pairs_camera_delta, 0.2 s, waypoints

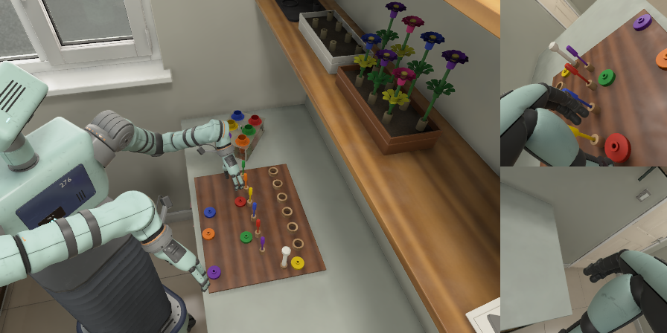R -139 240 772, -1 67 74, 83 41 -37, 81, tips 13 -10 103, 18 89 104, 3 90 105. L -66 58 1265, 0 67 74, -59 -60 54, 53, tips 13 -7 104, 18 -72 105, 3 -73 105. Base. Camera 1096, 1 -67 -74

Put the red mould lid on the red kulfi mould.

R: position x=+0 y=+0 z=+0 | L: position x=+8 y=+3 z=-1 rotation rx=-0.1 ry=+6.0 rz=+6.8 grip=-1 thumb thumb_x=+0 thumb_y=+0 thumb_z=+0 index index_x=+0 index_y=+1 index_z=+0 middle middle_x=+0 middle_y=+0 middle_z=+0 | base forward=+0 left=+0 turn_left=+0.0
